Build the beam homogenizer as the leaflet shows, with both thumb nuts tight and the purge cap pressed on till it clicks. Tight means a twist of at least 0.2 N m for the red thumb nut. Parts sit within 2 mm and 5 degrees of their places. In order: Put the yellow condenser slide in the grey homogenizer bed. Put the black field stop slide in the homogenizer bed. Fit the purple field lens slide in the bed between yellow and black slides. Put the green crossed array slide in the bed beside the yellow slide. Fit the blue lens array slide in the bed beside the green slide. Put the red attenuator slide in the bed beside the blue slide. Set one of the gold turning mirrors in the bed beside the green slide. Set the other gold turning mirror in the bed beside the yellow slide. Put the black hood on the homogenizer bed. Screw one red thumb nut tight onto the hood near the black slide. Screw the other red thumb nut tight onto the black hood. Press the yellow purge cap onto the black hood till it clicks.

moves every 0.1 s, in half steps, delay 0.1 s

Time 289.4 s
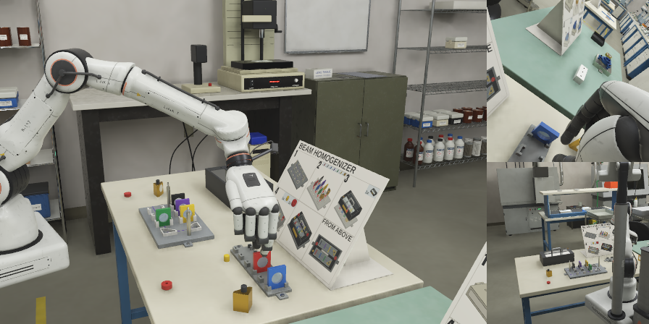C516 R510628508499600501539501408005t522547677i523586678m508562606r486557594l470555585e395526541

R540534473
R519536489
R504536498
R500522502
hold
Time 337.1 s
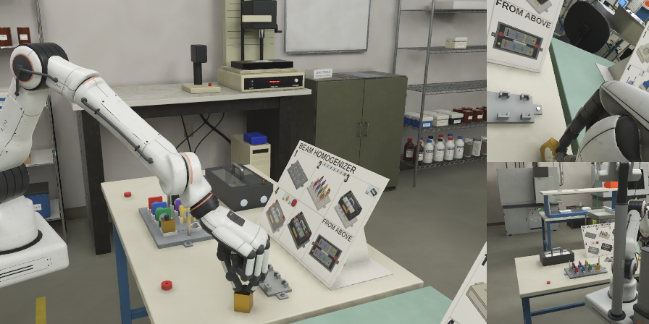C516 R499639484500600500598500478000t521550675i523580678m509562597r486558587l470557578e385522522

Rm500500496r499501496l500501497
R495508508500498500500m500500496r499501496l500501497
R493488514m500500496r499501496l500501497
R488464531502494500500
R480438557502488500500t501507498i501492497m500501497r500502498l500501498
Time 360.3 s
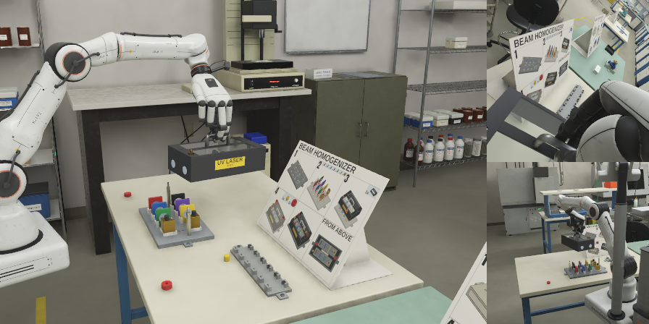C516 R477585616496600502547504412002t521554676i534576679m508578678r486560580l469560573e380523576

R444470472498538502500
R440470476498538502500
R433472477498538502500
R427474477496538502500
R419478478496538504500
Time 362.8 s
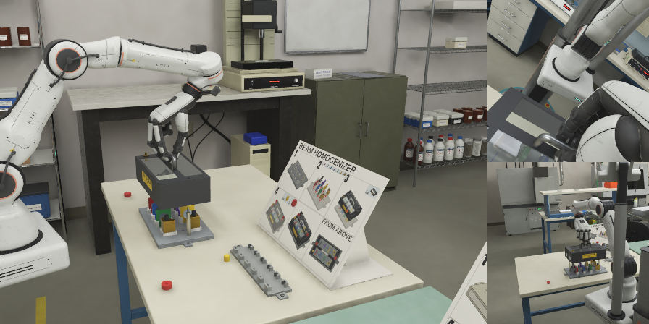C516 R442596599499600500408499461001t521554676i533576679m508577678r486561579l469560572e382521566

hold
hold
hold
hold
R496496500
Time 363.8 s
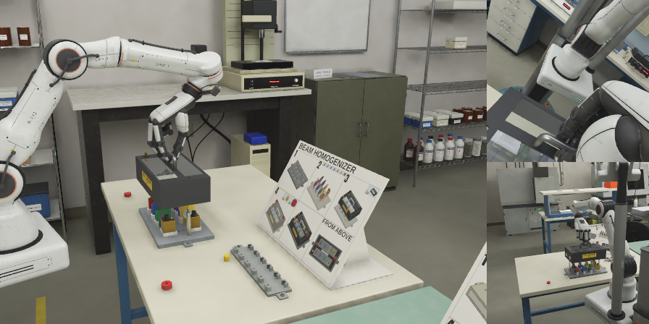C516 R442597599499600500407499462001t521554676i533576679m508577678r486561579l469560572e382521566

R498538502496510498500
R498546500
R496550498
R498548498
R498538498
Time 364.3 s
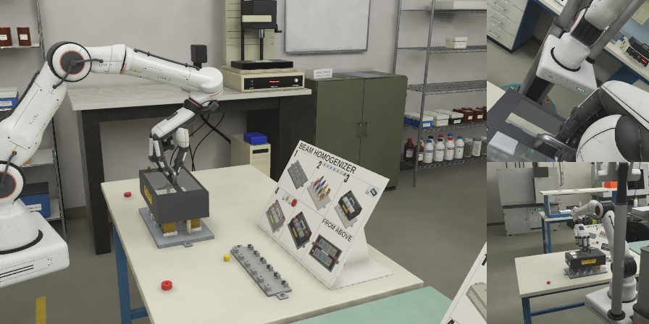C516 R442610600500600497405499468001t521554676i533576679m508577677r486561579l469560572e384522567

R498526498
R498518498
R498512498
R498502498500500500500
hold
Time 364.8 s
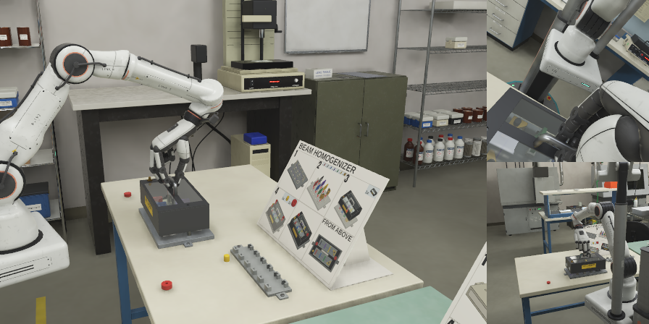C516 R442618600500600497405499468001t521554676i533576679m508577677r486561579l469560572e386524568

hold
R498494500t504520493
hold
hold
R498496498
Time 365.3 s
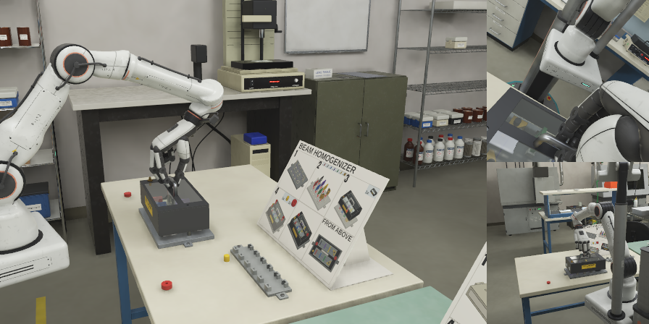C516 R442618600500600497405499468001t521554676i533576679m508577677r486561579l469560572e386524568

R498498500498500500500
R498500500
R498502500
R498502498
R498502498
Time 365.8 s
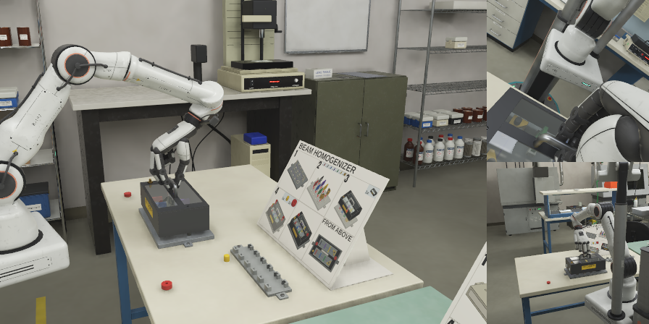C516 R442619600500600496405499468001t521554676i533576679m508577677r486561579l469560572e386524569

hold
hold
hold
hold
R498500498500500498500
R498506498
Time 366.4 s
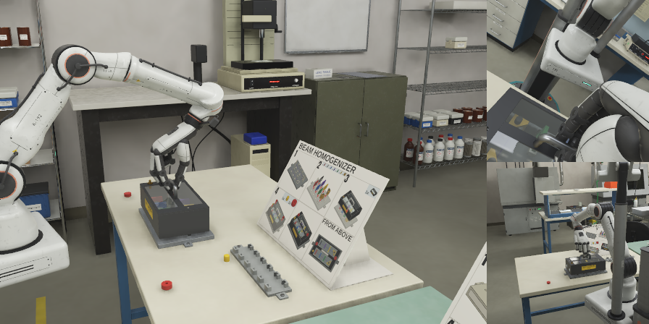C516 R442620600500600496405499468001t521554676i533576679m508577677r486561579l469560572e386525569

R498508498500498498500
R498504500
R498500500500500498500
R498496498
hold
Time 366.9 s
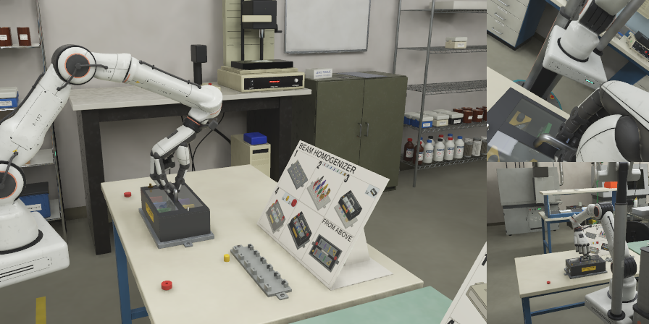C516 R442623600502600496405501468001t521554676i533576678m508577677r486561579l469560572e386525569

hold
R498500498t502510497i499493498m500495498
Rt500499500i500499500m500499500
Ri500501500m500502500
Rt500498500i500502500m500503500
Rt500498500i500503500m500503500
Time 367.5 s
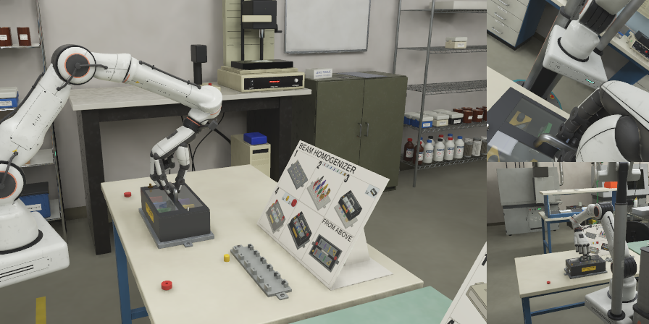C516 R442623600502600496405501468003t521553676i534576679m508577678r486561579l469560572e386525569

Rt500498500i500503500m500503500
Rt500492500i500511499m500508500r500498505l501497503
Rt500487500i500515499m500514500l500498504
Rt500488500i500514499m500513500r500498510l501497508
Ri500509500r500499507l500500505
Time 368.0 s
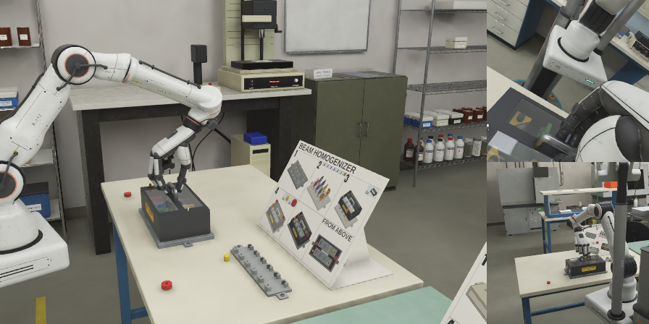C516 R442623600502600496405501468020t521545676i534587678m508586677r486559583l469557575e386524569

Rr500500505l501500503
Rr500500503l501500502
R498486498r500500503l501500502
R498466498l500500502
R496456502500494500500r500499502l500500502
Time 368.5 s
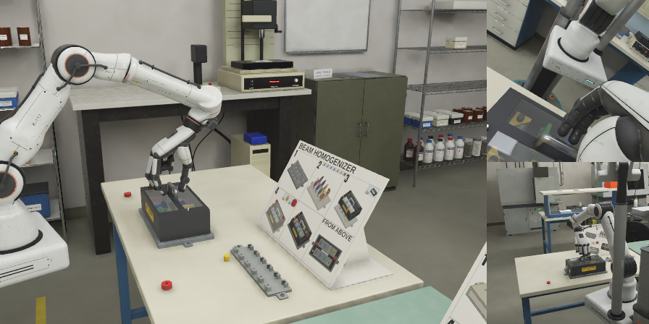C516 R442622600502600496405501468036t521537676i534595678m509594677r486558591l470556581e386524569

R491464507500484500500r500499502
R487476513500474500500
R483484519500466500500l501499501
R476488524498464500500
R474492524498464500500l501499501
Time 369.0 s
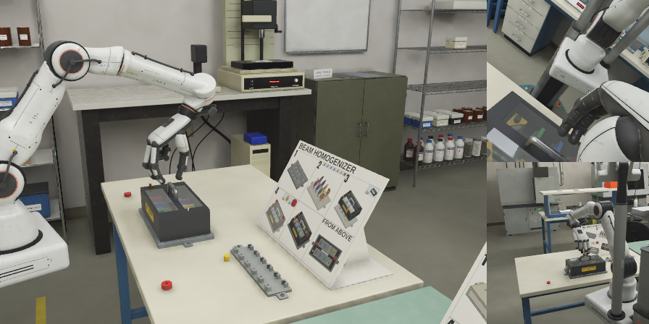C516 R440614603503600498413501451036t521537676i534595678m508594677r486557594l469556584e381522570

R476496524500462502500
R478498525500464502500
R476500524500464500500
R476502524500464500500
R476502522500464500500
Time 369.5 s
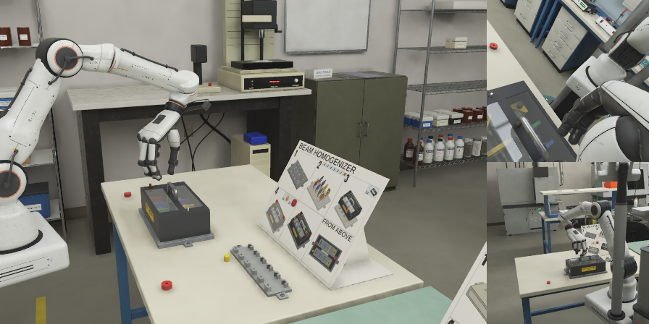C516 R434613610503600498433501426036t521537676i534595678m508594677r486557594l470555584e375520574

R476500524500464500500
R476502524500462500500
R476504522500464500500
R476504522500464500500
R478502525500464500500
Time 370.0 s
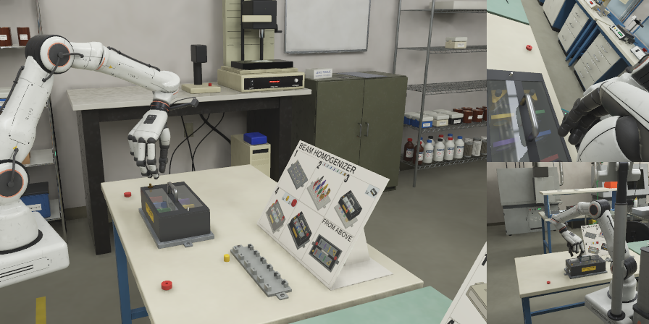C516 R427614617503600499467500406036t521537676i534595678m508594677r486557594l470555584e368518576

R476504522500464500500
R476506522500464500500
R476506522500462500500
R478506525500462500500
R478506523502464500500
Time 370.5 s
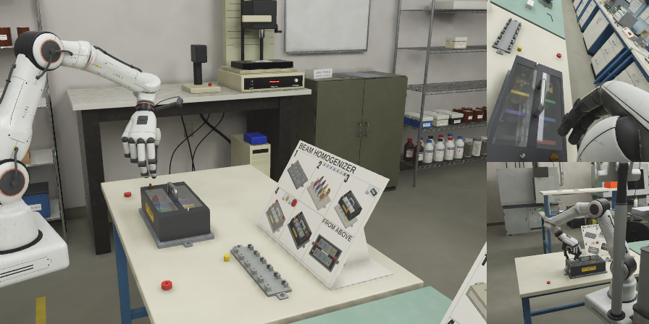C516 R421616624503600500502500400036t521537676i534595678m508594677r486557594l470555584e361516576

R478506523502464500500
R478506523500464500500
R478508523500464500500
R478508523500464500500
R478508523500464500500
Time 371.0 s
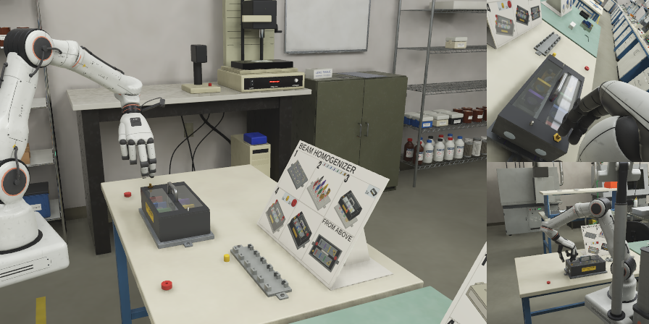C516 R416619632502600501536500407036t521537676i534595678m508594677r486557594l470555584e355514575

R478510523500464500500
R478510523502462500500
R478508523502464500500
R478508523500462502500
R478510523500462500500
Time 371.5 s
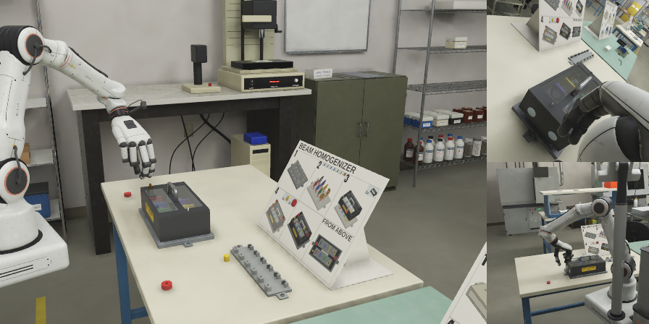C516 R410622639501600501567500425036t521537676i534595678m508594677r486557594l470555584e351512572

R478510523502464500500
R478512521502464500500
R480512521500464500500
R480512523502464500500
R480512521502464500500
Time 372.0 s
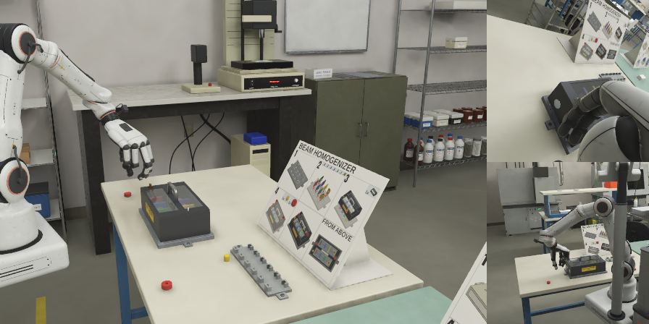C516 R404626645501600500589499454036t521537676i534595678m508594677r486557594l470555584e347511569

R480514521500464500500
R478514521500464500500
R480514521502464500500
R480514521502462500500
R480516521502462500500
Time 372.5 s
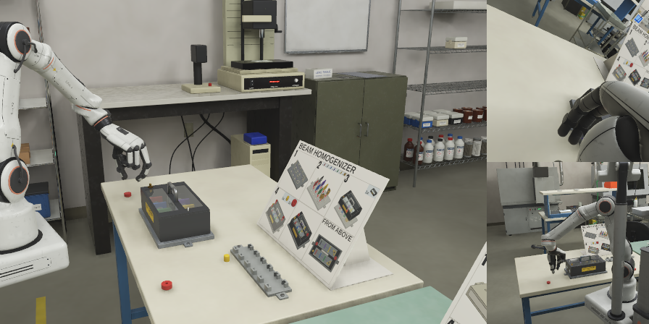C516 R398630652500600500599500487036t521537676i534595678m508594677r486557594l470555584e345510567

R480518521502464500500
R483518519502464500500
R483520519500464500500
R485520519502464500500
R487524517502464500500
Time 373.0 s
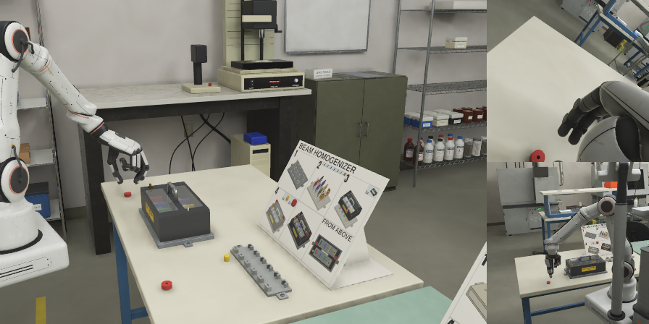C516 R393636658501600499597500523036t521537676i534595678m508594677r486557594l470555584e344510565

R489526511502470500500
R494528504502480500500
R498520500502488500500
hold
hold
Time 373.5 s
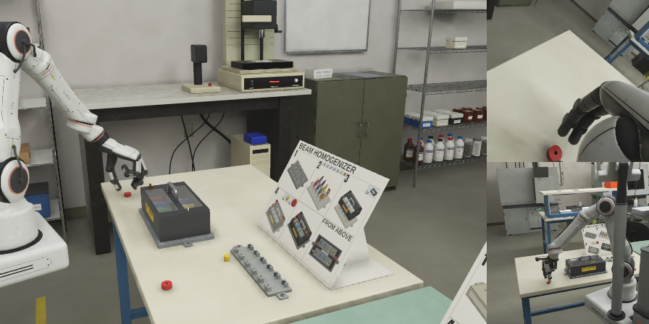C516 R390643662501600499589500546036t521537676i534595678m508594677r486557594l470555584e345510567

R500498498
hold
R500506498
R502520498
R500528498
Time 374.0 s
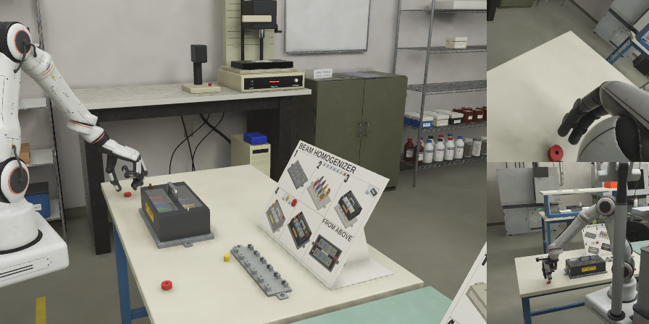C516 R390644662501600500589500546036t521537676i534595678m508594677r486557594l470555584e345510567

R500530498
R500522498
hold
hold
Rt501502500i500498500m500498500
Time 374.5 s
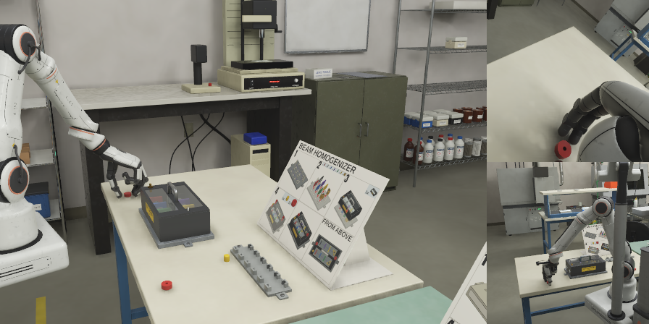C516 R390650662500600500589500546036t520537676i534595678m508594677r486557594l470555584e346512572

Rt501504500i500496500m500496500
hold
Rt501504500i500496500m500496500
Rt501504500i500496500m500496500
Rt501505500i500496500
Ri500496500m500496500
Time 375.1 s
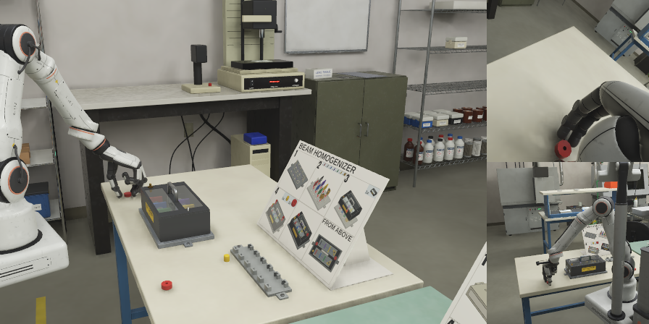C516 R390649662500600500589500546029t521539677i534590678m508589677r486557594l470555584e346512571

Rt501506500i500496500m501496500
Rt501506500i500496501
Rt500506499i500496500m500496500
Rt500502499i500495500m500501500
Rt500505499i500498499m499500500
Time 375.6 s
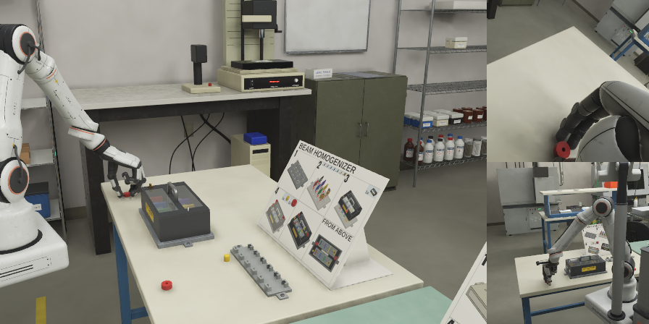C516 R390649662500600500589500546021t521542677i534585679m509585678r486557594l470555584e346512571

Rt501510498i499496499m500498499r500500498l500500498
Rt502515497i499495498m500495498r500500496l501500496
R502500496t502516496i499494498m500494498r500500496
R504484494i499493498r500500496l501501496
R509462491r500500496l501501496
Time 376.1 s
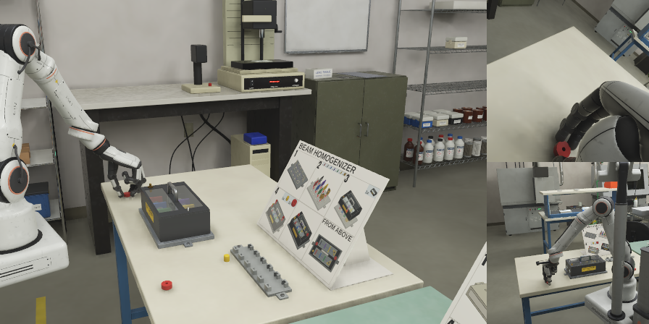C516 R390649662500600500589500546018t521545677i534584678m509584678r486557591l470555581e346512571

R524440480t501513497r500500496
R540430467i498492497r500501496l500501497
R555428456r500501496l500501497
R562434452
R566440449r499501496l500501497
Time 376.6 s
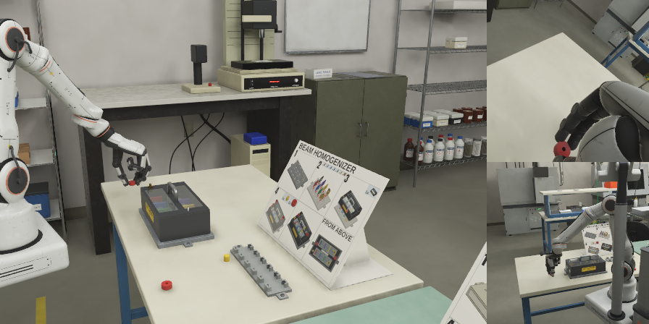C516 R398635655500600500589499546017t521545677i534583678m509584678r486557585l470557576e345508557

R568446447
R572450445
R572456445t503514496r500502498l500501499
R576464441
R577476439
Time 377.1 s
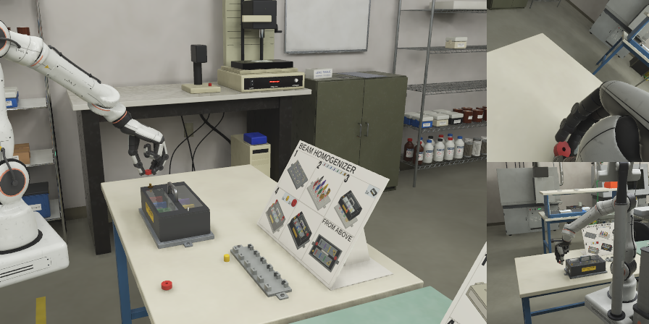C516 R415622643500600501589500546017t520545677i534583678m509584678r486558581l469558573e341506545

R568492447r499502499
R557508456
R534524472
R515530487
R502520496
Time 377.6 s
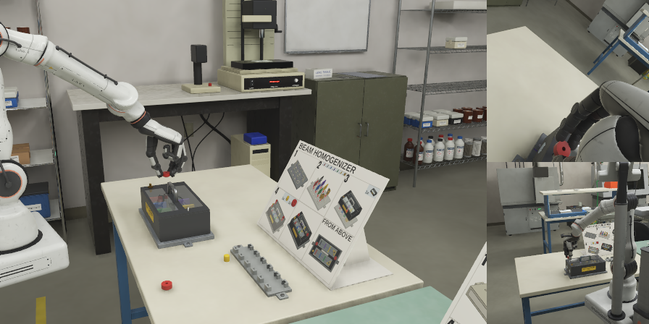C516 R433620629499600501589500546017t521545677i534584678m509584678r485561580l469559572e342507545

R498506498498500498500
hold
hold
hold
hold
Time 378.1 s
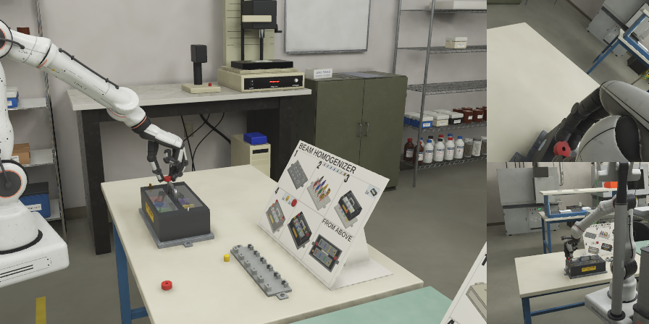C516 R434623629500600500589500546017t521545677i534584678m509584678r485561580l469559572e343507546

R502498498
hold
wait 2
R500500500
R500504502498500500500t501513497m500494497
R498504502496500502500
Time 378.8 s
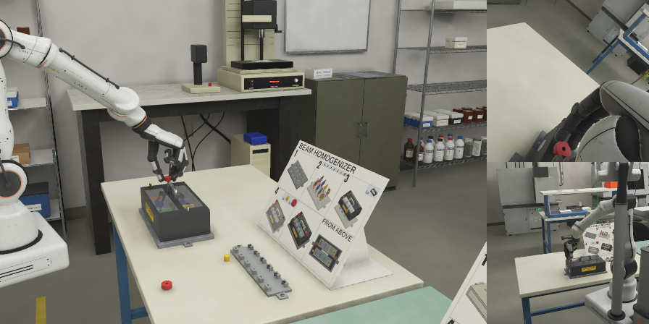C516 R434623629500600500589500546017t521545677i534584678m509584678r485561580l469559572e343507546

R498504500
R500502498
R500502498
R500504498
R500504498
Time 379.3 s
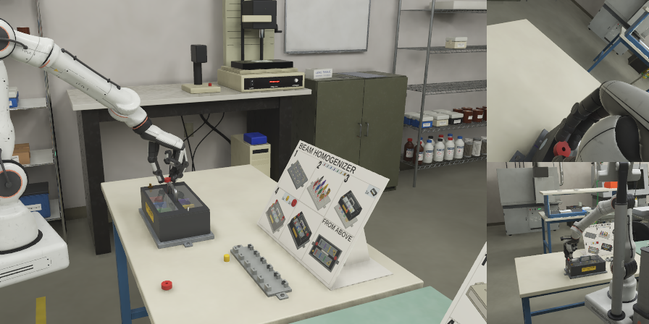C516 R434624629500600498589501546017t521545677i534584678m509583677r485561580l469559572e344507547

R500504498
R500504498
R498504498500510500500
R498500498500526500500
R498500498500536500500
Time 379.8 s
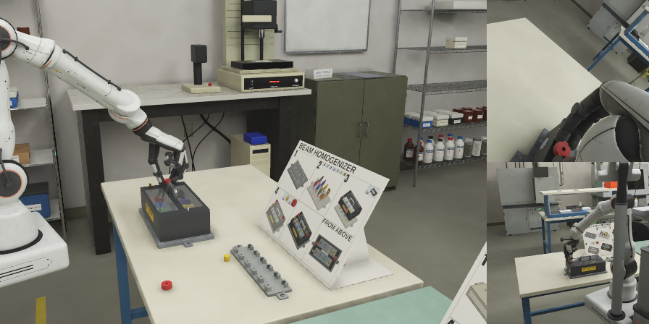C516 R434625629499600498590501544017t521545677i534584678m509584677r485561580l469559572e345507548

R498500500500538498500
R498500500498538498500
R498500498498540500500
R500500500500530500500
R500500500500514500500t503513496i499493498m499493497
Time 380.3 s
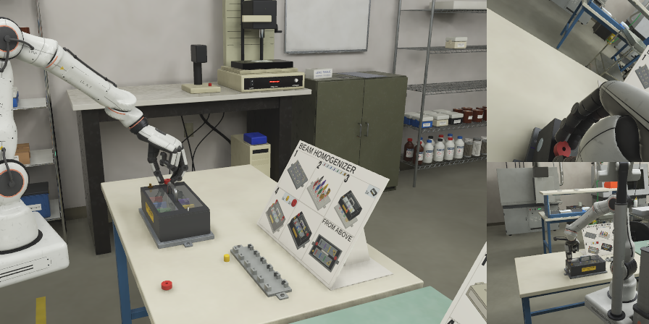C516 R434625629500600498599501513017t520545677i534584678m509584677r485561580l469559572e347507552

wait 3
Rt502507499i499497499m500497499
Rt500500501i499500500m501500500
R498500498t500499500i500501500m500501500
Rt500499500i500502500m500502500
Rt500498499i500502500m499502500
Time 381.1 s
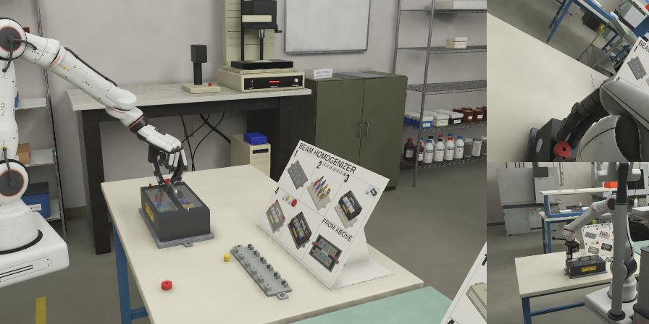C516 R434625629499600498600501503020t520543677i534584678m509585678r485561580l469559572e348507553

Rt500497500i500503500m500503500
Ri500503500m500503500
Rt500499500
Rt501501500i500503500r500499502l501497504
Rm500501500r501497509l500497508
R492500497r501498506l500498505
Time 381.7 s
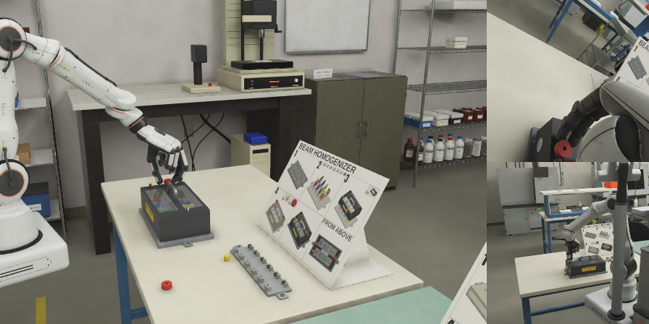C516 R434626629499600498600501503027t520541677i534589678m509589678r485561580l469559573e348508553

R478502496502500498500r501499504l500499503
R481500487504500498500t501500500r500500503l501500502
R496500470
R513502465i499496499l501500502
R522500477i498493498r499500503l501500502
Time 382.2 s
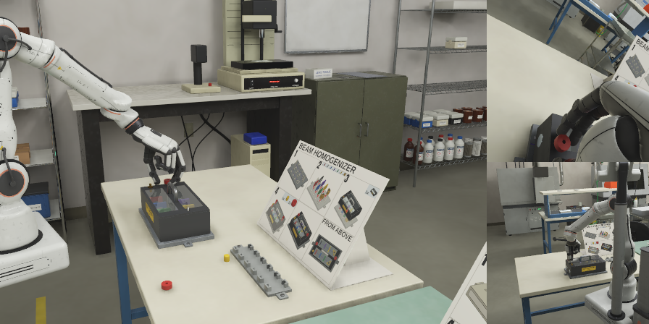C516 R431626628501600500600499503030t521542677i535595679m509592678r486558588l469556580e345507550

R524500504i498494498l500500502
R520498528i499498500r500500503l500500503
R509498539i500501501r500499502
R495498544r500499502
R483500537t505506499
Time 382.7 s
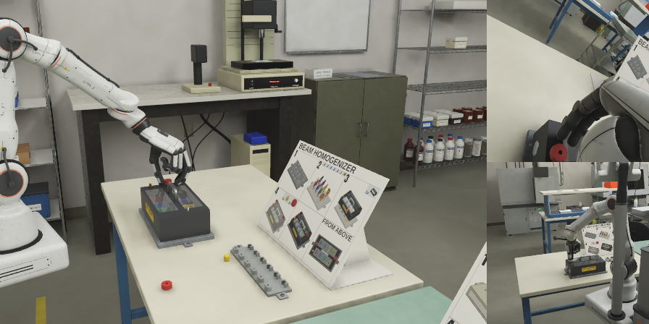C516 R436626629500600500600501503031t518537677i533589678m509590678r486558593l469556584e349508554

R475498516t504507499
R473498490t501502499
R480498469t499500500
R489500455
R502502450m500492498
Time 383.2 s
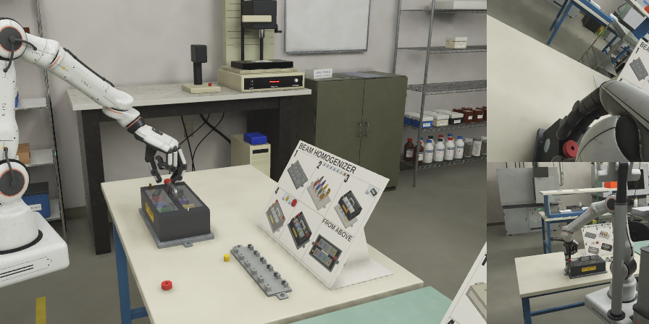C516 R431626631501600500600499503029t522543676i533590678m509597680r486557593l469556584e347507553

R515502459m500493498
R524502478i499494498m500498499
R524498504i499495498m500501500
R520498528i500499499
R507498539i500501500
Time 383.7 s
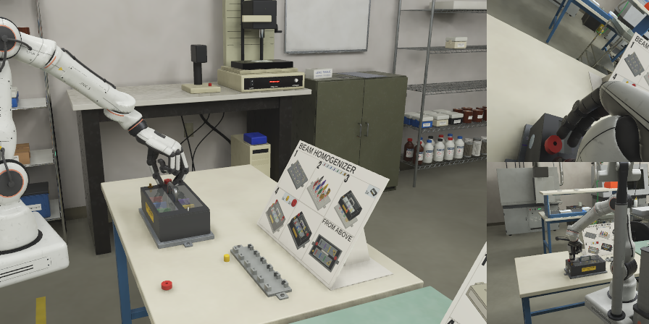C516 R435626625500600500600500503026t521542677i533590678m509589677r486557593l469556584e347507551

R495498544t503502500
R483500535t506505499
R477500516t505506499
R474498492t501502500
R478498468t499500500
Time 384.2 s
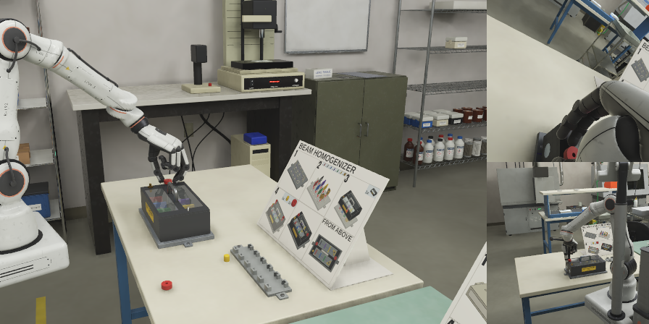C516 R433626634500600499600500503026t522543676i533590678m509591678r486557593l469556584e349508556

R487500455
R502500450t499499500m499492498
R515500459m499492498
R524502478i499494499m500498499
R524500504i499494499m500501500
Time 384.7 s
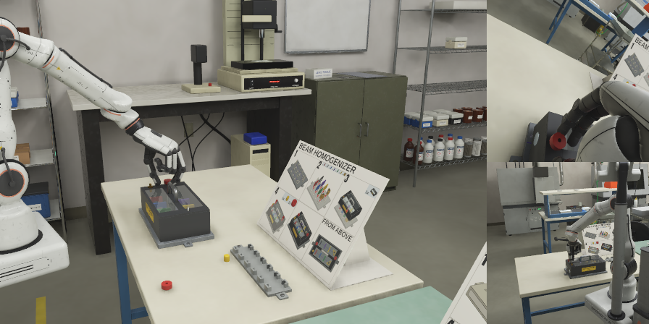C516 R433626625500600500600500503028t521542677i534594678m509590678r486557593l469556584e345507550

R520498528i500498500
R507498539i500500501
R495498544
R483500535t505506499i500501500
R477500514t504506499
